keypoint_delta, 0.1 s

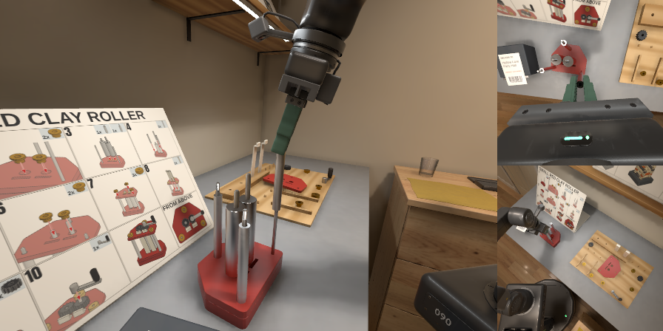R 53 63 344, -25 97 7, 27 0 96, 12. Base. Camera 291, 1 28 96, 100 -4 0

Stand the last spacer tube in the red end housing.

R500534500504500512497500488 B500500500
